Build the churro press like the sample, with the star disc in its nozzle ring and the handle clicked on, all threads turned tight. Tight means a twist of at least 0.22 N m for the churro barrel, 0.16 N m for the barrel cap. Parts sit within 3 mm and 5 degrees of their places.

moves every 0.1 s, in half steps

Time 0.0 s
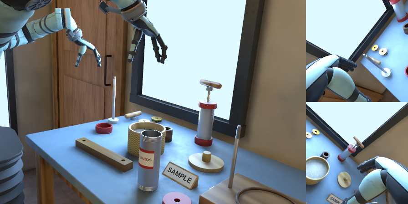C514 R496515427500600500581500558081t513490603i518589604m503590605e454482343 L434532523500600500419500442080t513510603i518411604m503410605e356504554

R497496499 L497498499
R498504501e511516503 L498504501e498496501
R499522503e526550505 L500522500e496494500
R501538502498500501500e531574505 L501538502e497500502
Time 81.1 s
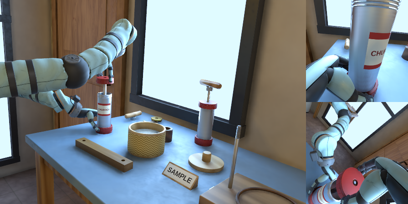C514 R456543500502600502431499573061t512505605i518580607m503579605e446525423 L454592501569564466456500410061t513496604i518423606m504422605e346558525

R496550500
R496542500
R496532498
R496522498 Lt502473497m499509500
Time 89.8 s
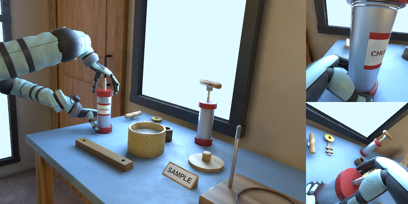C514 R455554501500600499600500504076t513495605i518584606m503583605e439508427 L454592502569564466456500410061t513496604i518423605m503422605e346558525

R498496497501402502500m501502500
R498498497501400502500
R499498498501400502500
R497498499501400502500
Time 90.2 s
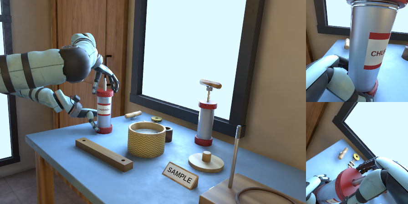C514 R455554501500600499570501572077t513495605i518584606m504585605e449519412 L454592501569564466456500410061t513496604i518423605m503422605e346559525

R497498499501400502500
R497498499501400502500
R497498499501400502500
R497498499500400500500
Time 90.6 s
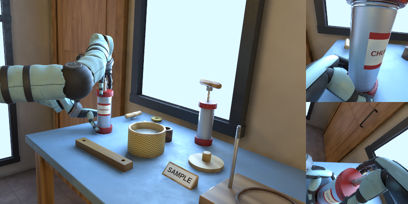C514 R455554501500600499502501600077t513495605i518584606m504585605e452529407 L454592501569564466456500410061t513496604i518423605m503422605e346559525

R497498499500400500500
R497498499500402500500
R497498499500408500500
R496496500500420500500
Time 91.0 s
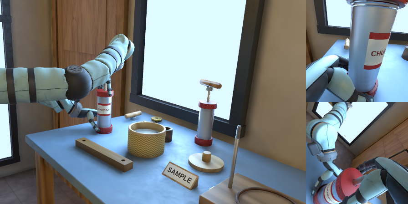C514 R456554501500600500436500577077t513495605i518584606m504585605e448532418 L454592501569564466456500410061t513496604i518423605m503422605e346559525

R494496501500452500500
R494496499
hold
hold
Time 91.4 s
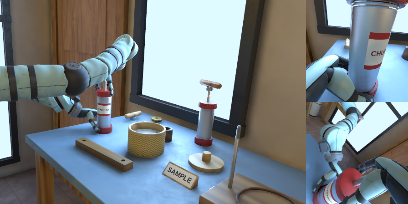C514 R455554501500600500426500567077t513495605i518584606m504585605e445531424 L454592501569564466456500410061t513496604i518423605m503422605e346559525

Rt500502500i500498500m500497500
Rt500507500i500492500m500491500
Rt500511500i500489500m500489500
Rt500505500i500498500m500499500
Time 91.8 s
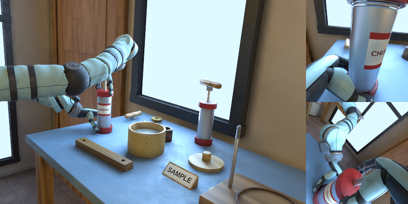C514 R455554501500600500426500567063t513501605i518577606m504577605e445531424 L454592501569564466456500410061t513496604i518423605m503422605e346559525

Rt500512501i500494501m500498500
R497496499500506500500t501522500i499487501m500495500
R497496499500532500500t501522500i499485501m500492500
R496498498499562498500t501523498i499484499m500491499
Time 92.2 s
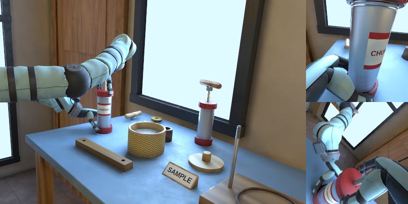C514 R455554501500600499439501579061t513503605i518577606m504577605e447531421 L454592501569564466456500410061t513496604i518423605m503422605e346558525

R498498497501582497500
R498498497502594499500
R497496499503598501500
R497496499500600500500
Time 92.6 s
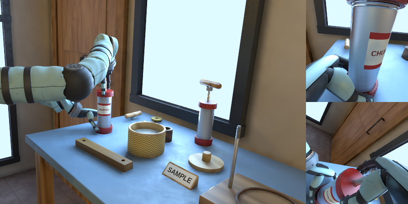C514 R455554501500600499505501600061t513503605i518577606m503577605e452530408 L454592501569564466456500410061t513496604i518423605m503422605e346559525

R497496499500600500500
R496498500502600499500
R497498499500600500500
R497496499500600500500
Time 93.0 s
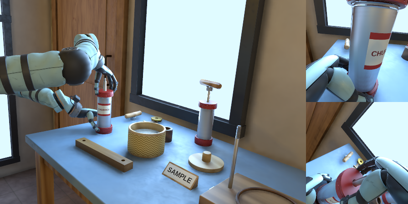C514 R455555501500600499565501576061t513503605i518577605m503577605e450520410 L454592501569564466456500410061t513496604i518423605m503422605e346559525

R497496499500600500500
R497498499500600500500
R497498499500602500500
R497498499501600497500
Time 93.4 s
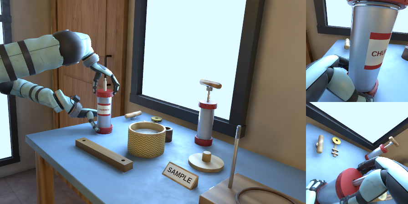C514 R455555501499600500600501501061t513503605i518576605m504576605e442510424 L454592501569564466456500410061t513496604i518423605m504422605e346559525

R497496499501592497500
R497496499499578498500
R497496499499546498500
R496496498502516499500
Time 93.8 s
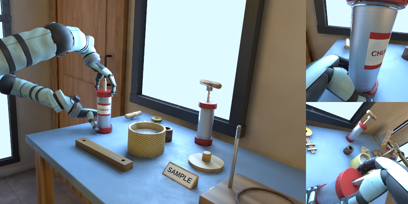C514 R455555501500600499590500455061t513503605i518576605m503576605e431505437 L454592502569564466456500410061t513497604i518423605m504422605e346559525

R498496497502502499500
hold
Rt501518499i499489500m500495500
Rt500506500i500496500m500498500
Rt500499500i500501500m500501500
Rt500499500i500501500m500501500
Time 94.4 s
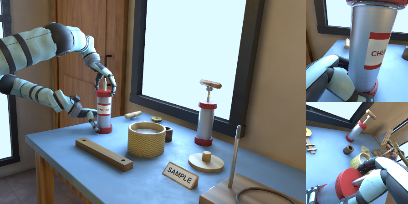C514 R455555501500600500589500455062t513502605i518577605m503577605e430505437 L454592502569564466456500410061t513497604i518423605m503422605e346559525

R496496498500496500500t500499500i500502500m500502500
R496496498500470500500t500498500i500502500m500503500
R498498497500438500500t500495500i500506500m500507500
R498498497500416500500t500495500
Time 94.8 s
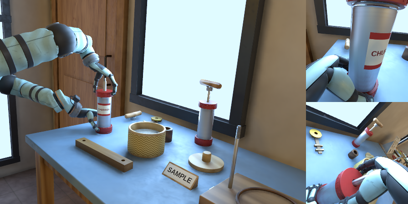C514 R455555501500600500597500478070t513498605i518581605m503581605e436506431 L454592502569564466456500410061t513497604i518423605m503422605e346559525

R498496497500406500500
R499496498501402502500m500501500
R499496498501400502500t500499500
R499498498500400500500
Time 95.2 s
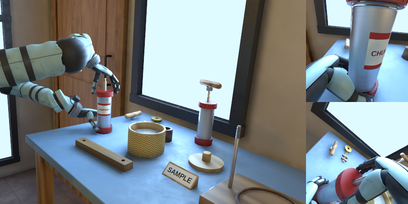C514 R455555501500600499587500549077t513495605i518584605m503585605e447515415 L454592501569564466456500410061t513497604i518423605m503422605e346559525

R497498499500400500500
R497498499501400502500
R497498499499400503500
R499498498499400503500
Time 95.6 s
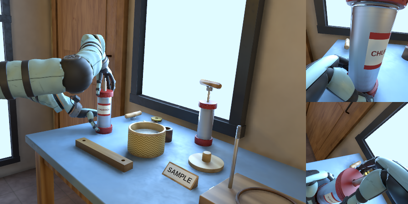C514 R455555501501600499529501596078t513494605i518584605m503585605e452526407 L454592501569564466456500410061t513497604i518423605m503422605e346559525

R497498499501400502500
R497496499501400502500
R497498499500402500500
R496498500500408500500
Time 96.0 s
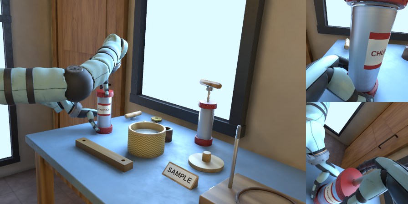C514 R455555501500600499456500590078t513494605i518584605m503585605e450532414 L454592501569564466456500410061t513497604i518423605m503422605e346559525

R496496500500420500500
R496496500502452499500
hold
hold
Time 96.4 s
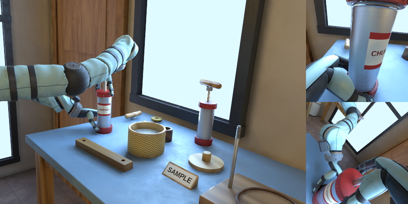C514 R455555501500600500426500567078t513494605i518584605m503585605e446531424 L454592502569564466456500410061t513496604i518423605m503422605e346559525

hold
hold
Rt500502500i500497500m500497500
Rt500508500i500491500m500491500
Rt500511500i500489500m500489500
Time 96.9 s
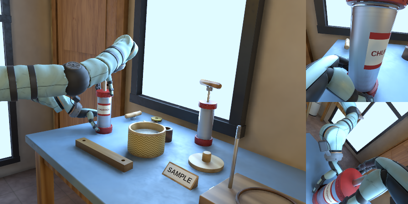C514 R455555501500600500426500567071t513497605i518580606m503581605e446531424 L454592501569564466456500410061t513497604i518423605m503422605e346559525

Rt500503500i500499500m500499500
Rt500509501i500495501m500499500
R496496498499506498500t500519501i499489501m500496500
R496496498500532500500t501523500i499485501m500493500
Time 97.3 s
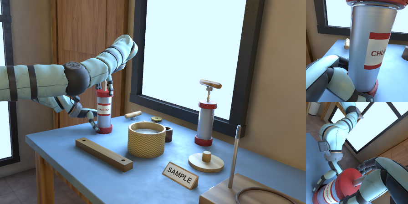C514 R455555501501600500427501569062t512502605i518577606m503578605e446531423 L454592501569564466456500410061t513496604i518423605m503422605e346559525

R497498499500562500500i499485500
R496498498500582500500t502523498i499483499m500492499
R496498498500594500500
R497498499500598500500
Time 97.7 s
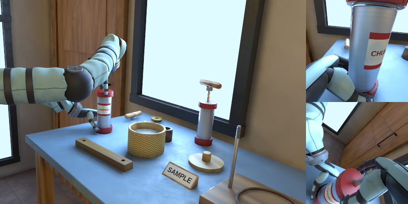C514 R455555501500600499477501597061t512503605i518576606m503577605e451531410 L454592501569564466456500410061t513496604i518423605m503422605e346559525

R497498499502600499500
R497498499502600499500
R497498499500600500500
R497498499500600500500
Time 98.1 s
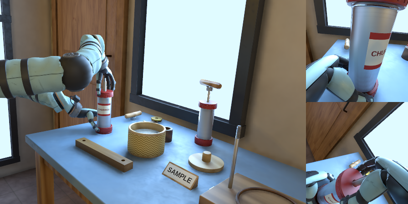C514 R455555501500600499550500587061t513503605i518576606m503577605e451522407 L454592501569564466456500410061t513497604i518423605m503422605e346559525

R497498499500600500500
R497498499500600500500
R498498501499600498500
R497498499499600498500
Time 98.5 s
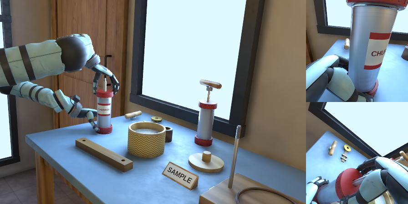C514 R455555501500600500596500529061t513503605i518576606m503577605e445512419 L454592501569564466456500410061t513497604i518423606m503422605e346559525

R497498499497600499500
R497496499497592499500
R497496499499580498500
R496496498501548497500
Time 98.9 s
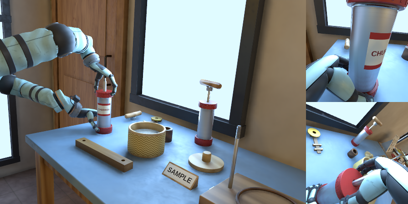C514 R455555501500600499592500462061t513503605i518576605m503576605e432506435 L454592501569564466456500410061t513497604i518423606m503422605e346559525

hold
hold
hold
R497496499500500500500t500512500i499492500m500497500
